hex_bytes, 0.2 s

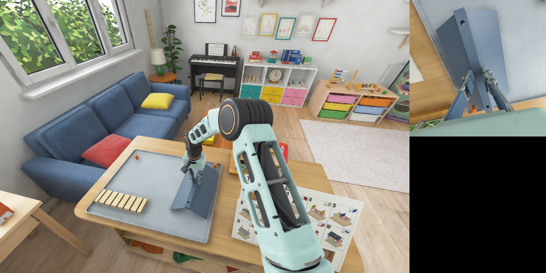R -46 718 518, 0 100 -1, -97 0 26, 23. Base. Camera 811, 0 63 77, 100 0 0

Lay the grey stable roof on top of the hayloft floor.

8008007D4800800800E58800800800
